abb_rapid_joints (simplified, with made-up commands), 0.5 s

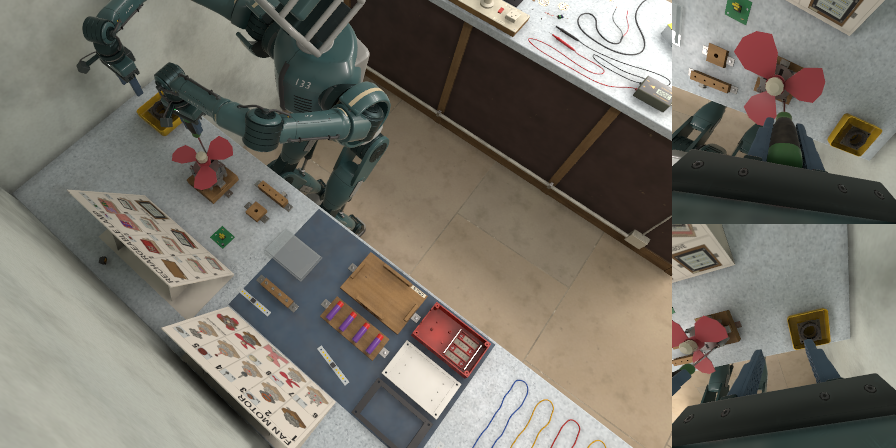R joints 123 56 -107 91 -72 100 24, 469 -325 290, 0 1 -100, 17 -98 -1, 56. L joints 118 -7 -102 76 121 -84 98, 401 -115 251, 0 1 -100, 35 -94 -1, 29. Torso joints 367. Base. Camera 599 780 1422, -25 -31 -92, -77 64 0
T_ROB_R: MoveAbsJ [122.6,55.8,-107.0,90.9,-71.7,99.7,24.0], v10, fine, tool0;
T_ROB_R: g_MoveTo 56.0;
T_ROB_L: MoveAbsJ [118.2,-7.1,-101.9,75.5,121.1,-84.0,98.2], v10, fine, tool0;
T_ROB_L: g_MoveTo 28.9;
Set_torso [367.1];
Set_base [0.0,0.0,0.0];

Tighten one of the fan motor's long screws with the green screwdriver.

T_ROB_R: MoveAbsJ [122.6,55.7,-107.0,90.7,-71.7,99.7,24.0], v10, fine, tool0;
T_ROB_L: MoveAbsJ [121.9,-7.7,-107.0,76.3,126.5,-79.6,128.9], v50, fine, tool0;
T_ROB_L: g_MoveTo 1.0;
Set_base [0.0,0.1,0.0];
